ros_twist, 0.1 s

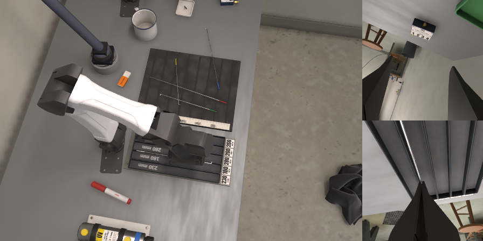R 285 -358 68, 33 -5 -94, 14 99 -1, 0. L 301 296 123, 72 -2 -70, -12 98 -15, 75. Camera 303 -595 1032, -2 35 -94, 100 4 -1

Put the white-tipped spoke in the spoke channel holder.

right_twist: {linear: {x: -0.006, y: -0.080, z: -0.063}, angular: {x: 0.01, y: 0.02, z: 0.07}}
right_gripper: {position: 0.000}
left_twist: {linear: {x: 0.000, y: 0.000, z: 0.000}, angular: {x: 0.00, y: 0.00, z: 0.00}}
left_gripper: {position: 0.075}
